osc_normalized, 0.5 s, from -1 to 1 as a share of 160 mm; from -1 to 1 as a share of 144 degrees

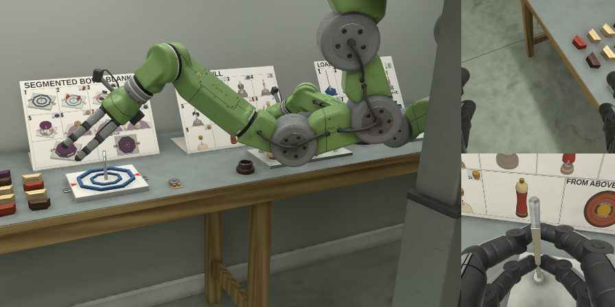R 705 -75 97, 82 4 -57, 4 -100 0, 0, tips 18 -5 145, 18 5 145, -18 7 147, -18 -8 146. L 406 636 255, 43 61 -67, 82 -58 0, 126, tips 18 74 147, 18 -74 147, -18 -74 147, -18 74 147. Base. Camera -634 949 603, 78 -52 -34, -55 -83 2

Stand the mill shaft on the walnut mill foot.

[0.004, -0.001, 0.099, -0.004, 0.001, -0.003, 1.00, 0.000, -0.115, 0.060, 0.000, 0.160, 0.097, 0.000, 0.144, 0.099, 0.000, -0.149, 0.099, 0.000, 0.000, 0.000, 0.000, 0.000, 0.000, -1.00, 0.000, 0.000, 0.000, 0.000, 0.000, 0.000, 0.000, 0.000, 0.000, 0.000, 0.000, 0.000, 0.000, 0.000, 0.000]
